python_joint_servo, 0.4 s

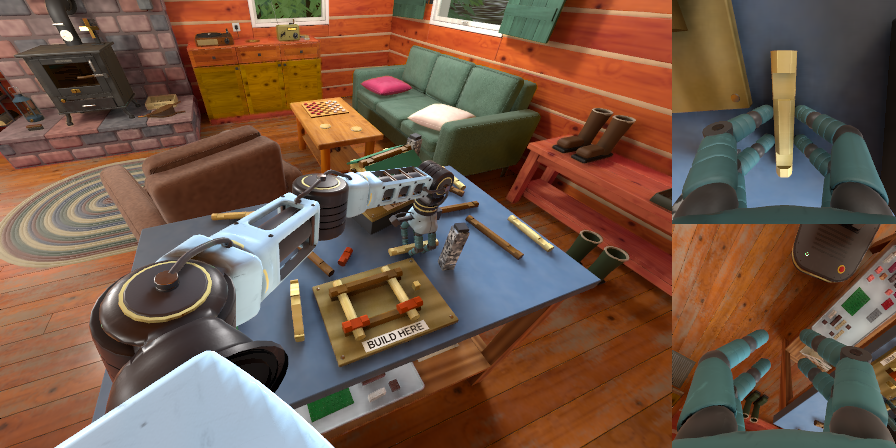R joints 93 54 -82 122 -84 98 138, 397 -175 190, 1 -1 -100, -34 94 -1, 32, tips 19 -24 131, 19 24 131, -19 24 131, -19 -24 131. L joints 75 31 -83 43 -98 80 76, 614 324 16, 0 0 -100, 42 91 0, 20, tips 19 18 131, 19 -18 131, -19 -18 131, -19 20 131. Torso joints 664. Base. Head 50 42. Camera 108 64 571, 48 57 -67, 77 -64 0
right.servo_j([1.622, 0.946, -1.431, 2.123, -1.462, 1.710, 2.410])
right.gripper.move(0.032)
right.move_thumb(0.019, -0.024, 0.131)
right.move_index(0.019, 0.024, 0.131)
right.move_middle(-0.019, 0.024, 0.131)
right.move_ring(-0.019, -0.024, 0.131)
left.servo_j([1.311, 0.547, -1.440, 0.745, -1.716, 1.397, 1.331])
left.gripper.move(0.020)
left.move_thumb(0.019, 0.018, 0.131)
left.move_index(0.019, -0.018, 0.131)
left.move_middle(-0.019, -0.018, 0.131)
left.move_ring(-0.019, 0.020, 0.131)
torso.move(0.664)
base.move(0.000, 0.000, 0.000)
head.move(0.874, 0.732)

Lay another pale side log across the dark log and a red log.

right.move_middle(-0.019, 0.023, 0.131)
left.servo_j([1.315, 0.550, -1.440, 0.750, -1.716, 1.401, 1.333])
left.gripper.move(0.003)
left.move_thumb(0.019, 0.010, 0.129)
left.move_index(0.019, -0.008, 0.128)
left.move_middle(-0.019, -0.008, 0.128)
left.move_ring(-0.019, 0.011, 0.128)
